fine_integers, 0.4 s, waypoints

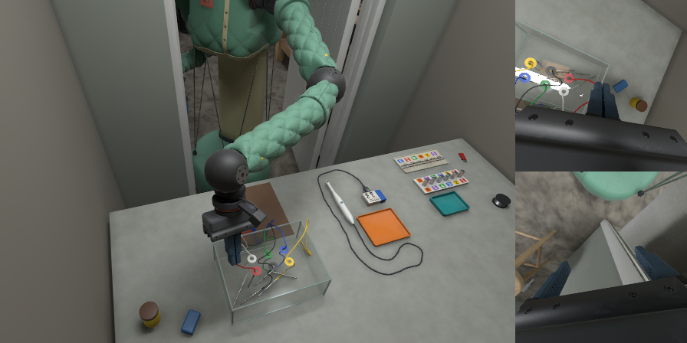R 306 -158 674, 13 10 -99, -18 98 8, 110. L 1072 530 1008, 34 26 -90, 79 -60 13, 2. Camera 1409 684 1678, -65 -23 -72, -39 92 6
30605,-15802,67365,-2659,29895,1369,11000,107173,52996,100834,-26647,-13639,-6660,157

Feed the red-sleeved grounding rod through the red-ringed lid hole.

30646,-15813,67345,-2657,29888,1368,11000,103655,55807,105064,-27536,-13706,-7101,448
